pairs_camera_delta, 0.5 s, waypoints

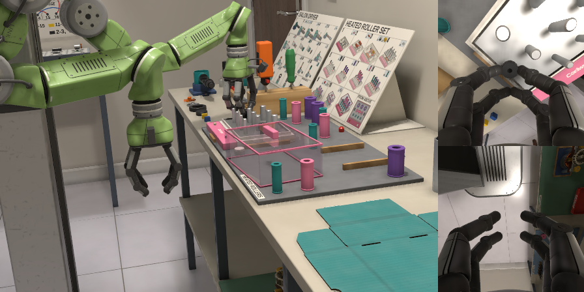R -131 81 1240, 7 96 29, 98 -11 15, 29, tips 19 -22 147, 18 22 146, -18 22 147, -18 -22 146. L 61 -106 1711, 6 95 29, -54 28 -79, 20, tips 18 15 146, 18 -20 146, -18 -6 142, -18 5 143. Base. Camera 1245, -6 -95 -29

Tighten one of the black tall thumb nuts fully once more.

R: position x=+0 y=+0 z=+0 grip=+1 index index_x=+0 index_y=+0 index_z=+0 middle middle_x=+0 middle_y=+0 middle_z=+0 ring ring_x=+0 ring_y=+0 ring_z=-1 | L: position x=+2 y=-2 z=+2 rotation rx=+1.1 ry=+10.3 rz=+3.0 grip=-17 thumb thumb_x=+0 thumb_y=-33 thumb_z=-19 index index_x=+0 index_y=+43 index_z=-25 middle middle_x=+0 middle_y=+30 middle_z=-20 ring ring_x=+0 ring_y=-30 ring_z=-21 | base forward=+0 left=+0 turn_left=+0.0
